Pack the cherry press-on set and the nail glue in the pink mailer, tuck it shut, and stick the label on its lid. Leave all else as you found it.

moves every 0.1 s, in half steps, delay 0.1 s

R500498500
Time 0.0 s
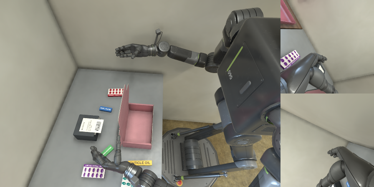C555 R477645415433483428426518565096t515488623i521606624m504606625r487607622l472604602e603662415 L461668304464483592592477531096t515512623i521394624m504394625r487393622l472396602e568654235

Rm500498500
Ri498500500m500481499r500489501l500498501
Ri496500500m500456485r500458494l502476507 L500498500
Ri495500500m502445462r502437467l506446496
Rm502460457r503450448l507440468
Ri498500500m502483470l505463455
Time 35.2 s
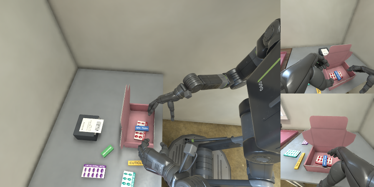C555 R526682342481582445405500532096t515488623i521604625m504607625r488607622l473601604e625665389 L513652298513571570598501481040t515481625i521426625m504426625r488425622l472423609e561605190

B455531435
B461526445
B471519460
B483511476
hold
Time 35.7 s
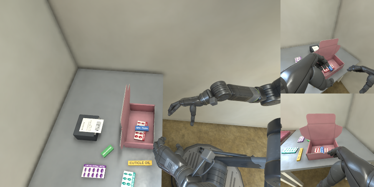C555 R548681339471582450414500550096t515488623i521604625m504607625r488607622l473601604e657665363 L526652298527570566592501462040t515481625i521426625m504426625r488425622l472423609e552606183

hold
hold
hold
hold
hold
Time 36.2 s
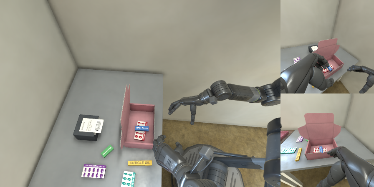C555 R548682340471582450414500551096t515488623i521604625m504607625r488607622l472602604e659665362 L526652300527571565592500461040t515481625i521426625m504426625r488425622l472423609e551605183

hold
hold
hold
hold
hold
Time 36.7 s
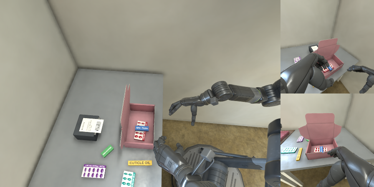C555 R548682339471582450414500551096t515488623i521604625m504607625r488607622l472602604e659665361 L526652299527571565592501461040t515481625i521426625m504426625r488425622l472423609e551605182

hold
hold
R501504502e499506494 L501504502
R501518502e502522486 L501518502e506530499
R501536502e500540479 L501536502e509554500
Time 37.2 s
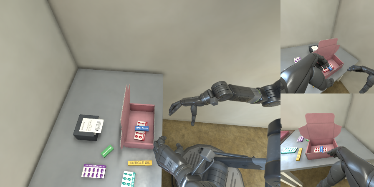C555 R548682339471582450414500551096t515488623i521604625m504607625r488607622l472602604e659665361 L526653299527571565592501461040t515481625i521426625m504426625r488425622l472423609e551605182

R501550502e500550479 L501552502e511570499
R501560502e503552480 L499560503e510572502
R501556502e502550483 L499554503e507566501
R499550503e500550487 L499550503e504560500
R499544503e498550488 L499544503e504556500
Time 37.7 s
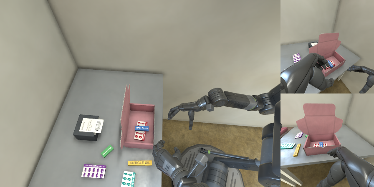C555 R548695339471582450414500551096t515488623i521604625m504607625r488607622l472602603e660676356 L526666299527570566592501461040t515481625i521426625m504426625r488425622l472423609e553621183

R499546503e498550488 L499546503e504558500
R499544503e497550486 L501542502e506558499
R499532503e493550488 L501530502e504552498
Re493532488 Le504536498
R499502503
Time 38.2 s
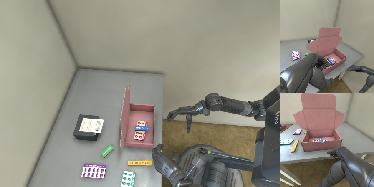C555 R548705339471582450414500551096t515488623i521604625m504607625r488607622l472602603e659688354 L526675299527571566592501461040t515481625i521426625m504426625r488425622l472423609e554634182

hold
hold
hold
hold
hold
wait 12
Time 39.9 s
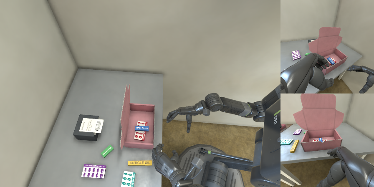C555 R548705339471582450414500551096t515488623i521604625m504607625r488607622l472603603e659690353 L526675299527571566592501461040t515481625i521426625m504426625r488425622l472423609e555636182

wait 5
R474474527495492498500t500505501i500499500m500499500r500499500l500499501e462494565 L472494508499498498500
R448448552491486496500t500512502i500494501m500493500r500493500l500494503e422486604 L446488513498498496500
R429430576490482494500t500517501i500489500m500488500r500488500l500491505 L428484518497496495500
R426430575489482492500t500514501m500488500r500489500 L425482517497496495500
R429428571488480495500t500511500i501496498m500488500r500489500l501492503 L430478514498494496500
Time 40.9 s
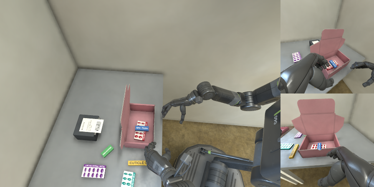C555 R539696349478580444410505543078t515502625i520593627m504597625r488597622l472596606e647688367 L516673301528571565593498463040t515481625i521426625m504426625r488425622l472423609e551638185

R429426567489482497500t500512500i501494499m500488500r500489500l500490502 L432472513499492498500
R430428564489482497500t500513500i500489500m500488500r500489500l500488501 L438468515497490499500
R426428561492484497500t500505500i500488500m500488500r500489500l499492499 L439464514497486499500
R423428556493486499500t500502500i500489500m500495500r500490500 L441462513498484501500
R423428552492488502500t500502500i500495500m500495500r500495500l500500499 L441462513501484502500
